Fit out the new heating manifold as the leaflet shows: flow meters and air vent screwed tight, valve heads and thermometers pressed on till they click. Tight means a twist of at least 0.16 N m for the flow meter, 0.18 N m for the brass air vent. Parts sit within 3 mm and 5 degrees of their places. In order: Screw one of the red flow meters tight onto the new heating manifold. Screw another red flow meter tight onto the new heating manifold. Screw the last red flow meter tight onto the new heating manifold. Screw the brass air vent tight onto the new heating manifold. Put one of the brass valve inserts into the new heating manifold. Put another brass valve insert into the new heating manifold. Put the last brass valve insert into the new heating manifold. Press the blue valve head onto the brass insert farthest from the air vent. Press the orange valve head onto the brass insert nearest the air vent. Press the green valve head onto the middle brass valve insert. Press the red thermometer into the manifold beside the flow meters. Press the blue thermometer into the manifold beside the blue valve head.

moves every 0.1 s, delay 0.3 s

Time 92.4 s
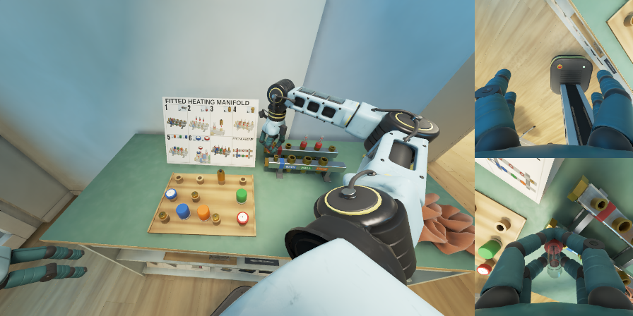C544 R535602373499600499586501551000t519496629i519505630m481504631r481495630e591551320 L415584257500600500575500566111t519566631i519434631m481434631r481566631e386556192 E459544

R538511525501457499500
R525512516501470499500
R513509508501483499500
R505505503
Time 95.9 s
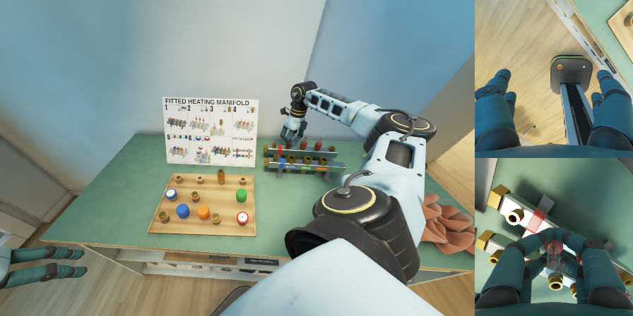C544 R561608391500600500592500539000t519496629i519505630m481505631r481495630e591552321 L415584257500600500575500566111t519566631i519434631m481434631r481566631e386556192 E459544

R500501499500574500500
R500501499500574500500
R500501499500574500500
R500501499500574499500
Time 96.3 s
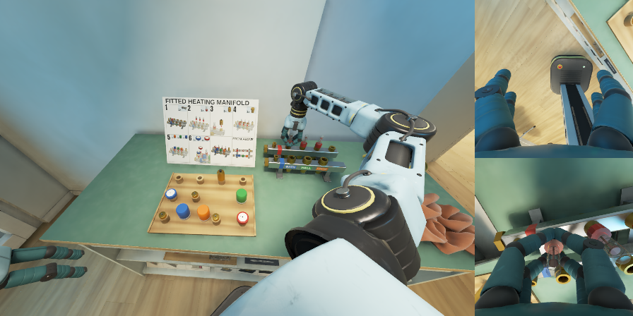C544 R561608391500600500592500462000t519496629i519505630m481505631r481495630e591552321 L415584257500600500575500566111t519566631i519434631m481434631r481566631e386556192 E459544

R500501499500574499500
R500501499500574499500
R500501499500574500500
R500501499500574500500
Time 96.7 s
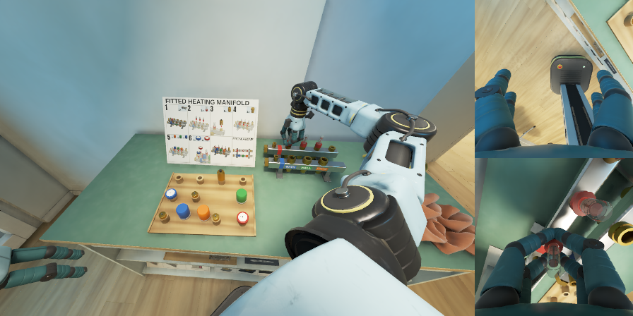C544 R561608391500600500537500407000t519496629i519505630m481505631r481495630e591552321 L415584257500600500575500566111t519566631i519434631m481434631r481566631e386556192 E459544

R500501499500574500500
R500501499500574499500
R500501499500574499500
R500501499500574500500
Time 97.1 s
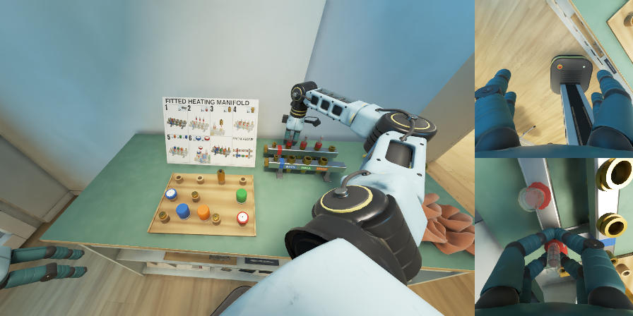C544 R561608391500600500468500405000t519496629i519505630m481505631r481495630e591551321 L415584257500600500575500566111t519566631i519434631m481434631r481566631e386556192 E459544

R500501499500574500500
R500501499500574500500
R500501499500574500500
R500501499500572500500
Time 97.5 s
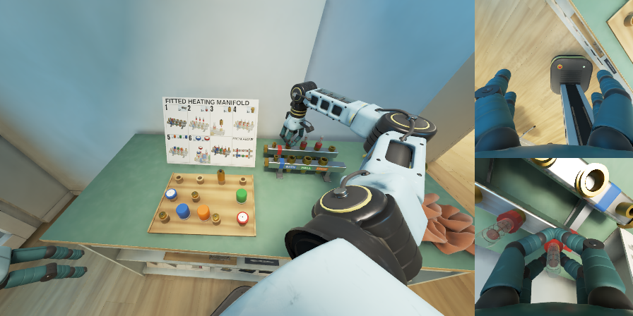C544 R561608391500600500410500457000t519496629i519505630m481505631r481495630e591552321 L415584257500600500575500566111t519566631i519434631m481434631r481566631e386556192 E459544

R500501499500563500500
R500501499500550500500i500465473m500465472r500535473
R500501499500532500500t500516491i500474482m500473482r500526482
Rt500501498i500493495m500493495r500507495
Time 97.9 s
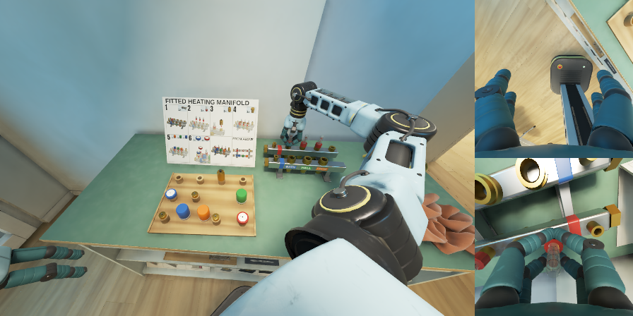C544 R561609391500600500410500543000t519496629i519505630m481505631r481495630e591551321 L415584257500600500575500566111t519566631i519434631m481434631r481566631e386556192 E459544

Rt500491501i500508500m500508500r500492500
Rt499490502i500510501m500510501r500491501
Rt499492502m500509501
R500500498500501500500i500508502r500492502
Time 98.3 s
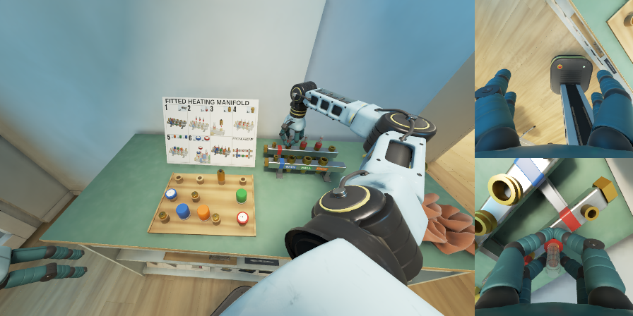C544 R561609391500600500430500571000t519495630i519505630m481505631r481495630e591552321 L415584257500600500575500566111t519566631i519434631m481434631r481566631e386556192 E459544

R500499498i500503500r500496500
R500499498500500500500i500501500r500498500
R500499498500496500500
R500499499500492500500r500501500
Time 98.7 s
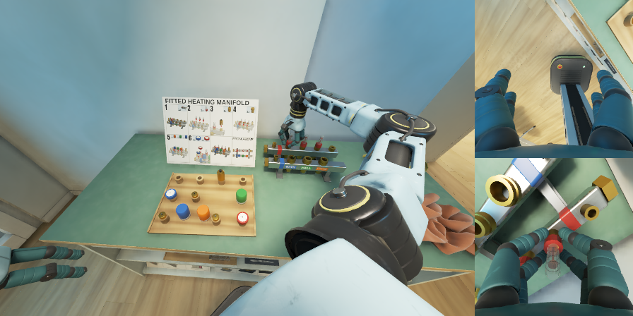C544 R561609391500600500431500572013t518485631i519515631m481514631r481486631e591552321 L415584257500600499575500566111t519566631i519434631m481434631r481566631e386556192 E459544

R500499499500489500500
R500499499500488500500
R500499498500488500500
R500499498500485500500
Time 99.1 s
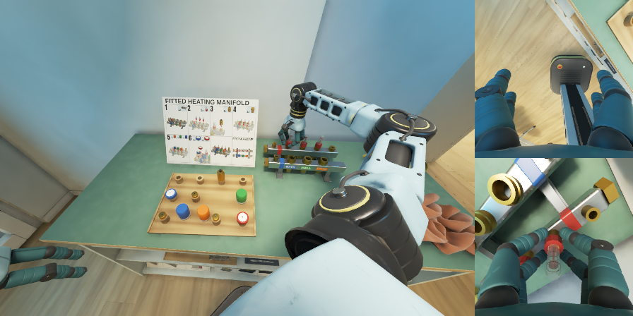C544 R561609391500600500429500570014t518485631i519515631m481515631r481484631e591551321 L415584257500600499575500566111t519566631i519434631m481434631r481566631e386556192 E459544

R500499498500469500500
R500499499500450500500
R500499499500435500500
R500499499500428500500
